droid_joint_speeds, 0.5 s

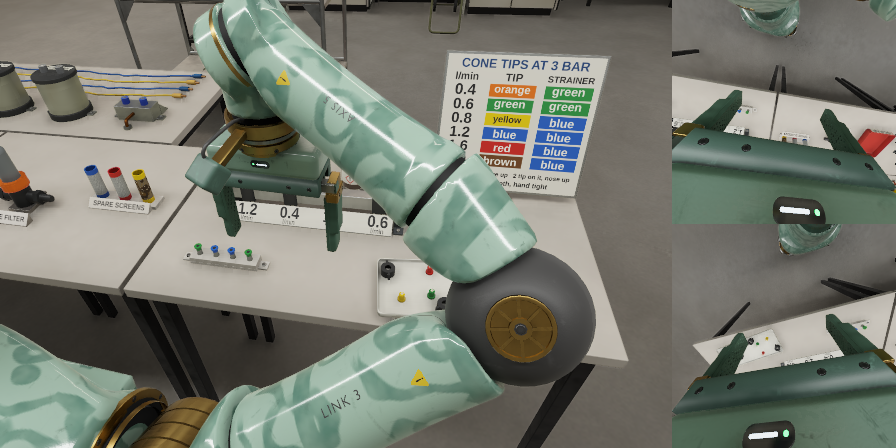R joints 161 56 -103 114 -98 142 -172, 318 -260 340, 0 0 -100, 0 100 0, 110. L joints 156 41 -90 111 -87 137 -153, 289 166 372, 1 0 -100, 0 100 0, 110. Torso joints 282. Base. Camera -22 -419 674, 72 20 -66, 24 -97 -4

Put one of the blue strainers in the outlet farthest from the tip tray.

[0.01, 0.00, 0.00, 0.01, 0.00, 0.00, 0.00, 0.00, 0.00, 0.00, 0.01, 0.01, 0.01, 0.00, 0.01, 0.00, 0.000, 0.106, -0.052, 0.189]
